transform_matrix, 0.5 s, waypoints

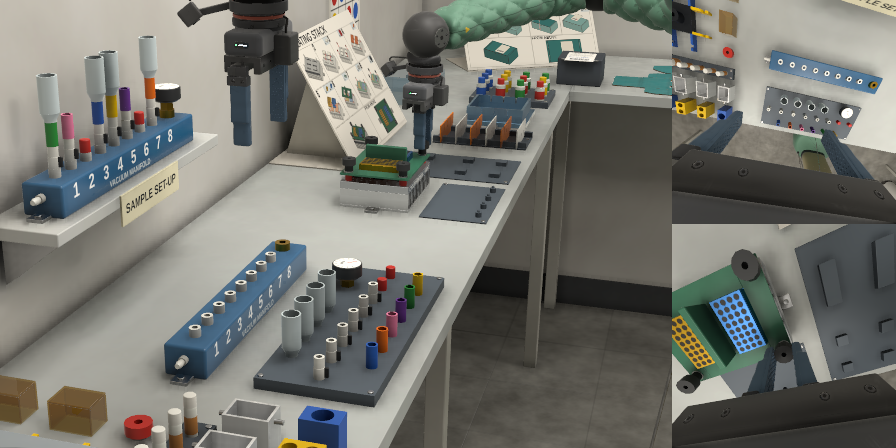R 682 -264 91, 0 0 -100, -13 -99 0, 23. L 693 556 329, 0 0 -100, 0 -100 0, 110. Base. Camera 195 1803 678, 29 -90 -34, -95 -31 0
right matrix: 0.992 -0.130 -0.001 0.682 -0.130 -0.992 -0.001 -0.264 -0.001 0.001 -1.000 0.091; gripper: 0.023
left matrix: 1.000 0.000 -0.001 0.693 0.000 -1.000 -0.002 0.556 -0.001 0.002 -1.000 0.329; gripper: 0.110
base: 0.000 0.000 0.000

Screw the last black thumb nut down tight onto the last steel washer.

right matrix: 0.355 -0.935 0.005 0.682 -0.935 -0.355 -0.004 -0.264 0.005 -0.004 -1.000 0.092; gripper: 0.015
left matrix: 1.000 0.000 0.000 0.693 0.000 -1.000 0.000 0.556 0.000 0.000 -1.000 0.329
